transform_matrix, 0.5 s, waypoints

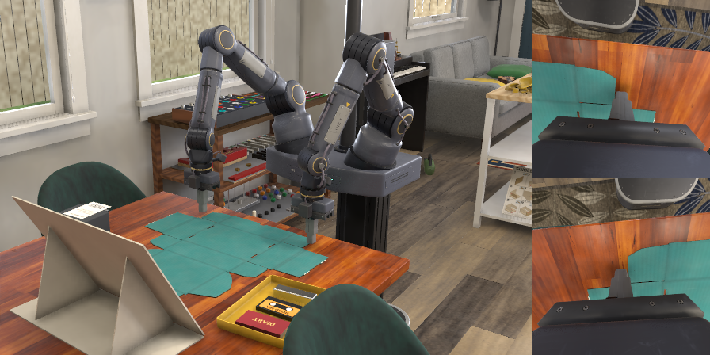R 450 -217 24, 0 0 -100, -5 100 0, 0. L 431 184 25, 0 0 -100, -5 100 0, 0. Base. Camera 1763 1095 734, -74 -60 -31, -63 78 0
right matrix: -0.999 -0.049 -0.004 0.450 -0.049 0.999 0.003 -0.217 0.004 0.003 -1.000 0.024; gripper: 0.000
left matrix: -0.999 -0.050 0.000 0.431 -0.050 0.999 0.002 0.184 0.000 0.002 -1.000 0.025; gripper: 0.000
base: 0.000 0.000 0.000

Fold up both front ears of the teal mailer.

right matrix: -0.999 -0.049 -0.003 0.449 -0.049 0.999 0.002 -0.211 0.003 0.003 -1.000 0.012
left matrix: -0.999 -0.050 0.000 0.430 -0.050 0.999 0.002 0.178 0.000 0.002 -1.000 0.011
